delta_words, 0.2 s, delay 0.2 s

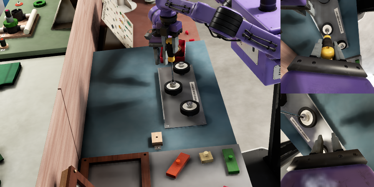R -8 1018 1694, -2 94 -34, -91 13 40, 30. L 35 886 1578, 0 100 0, 84 0 -55, 35. Base. Camera 1123, -6 57 82, 99 10 0

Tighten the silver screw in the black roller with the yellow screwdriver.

R left 1 L down 2 cw 56 close 10 B500500500
